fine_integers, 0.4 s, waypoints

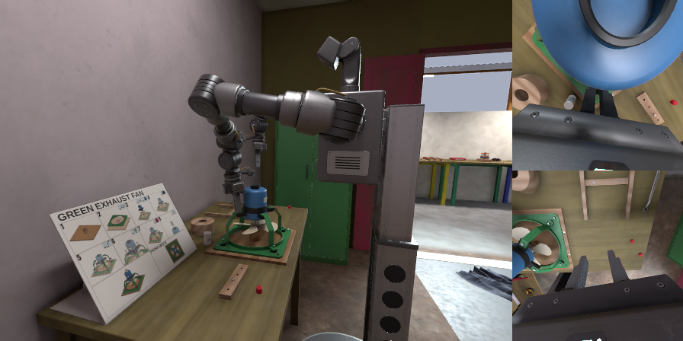R 495 -299 302, 0 0 -100, 27 -96 0, 36. L 453 63 160, -11 -12 -99, -69 73 -1, 9. Base. Camera 51 950 459, 34 -93 -14, -94 -34 0
49543,-29933,30185,31106,4283,24,3636,45293,6254,15987,11077,-27845,1085,908,0,0,0

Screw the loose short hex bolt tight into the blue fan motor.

49544,-29937,30163,31109,4283,21,3636,45307,6199,16007,1916,-30159,1660,2438,-15,0,1
